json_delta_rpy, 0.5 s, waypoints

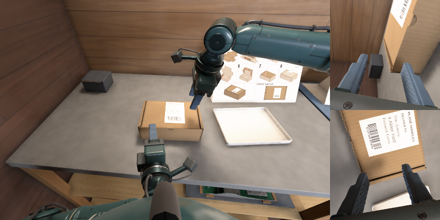R 489 -94 171, 16 13 -98, 99 -7 15, 50. L 388 37 111, 98 13 -17, -17 0 -99, 50. Base. Head 0 43. Camera 112 0 475, 73 0 -68, 0 -100 0

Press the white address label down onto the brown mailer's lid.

{"done": true}
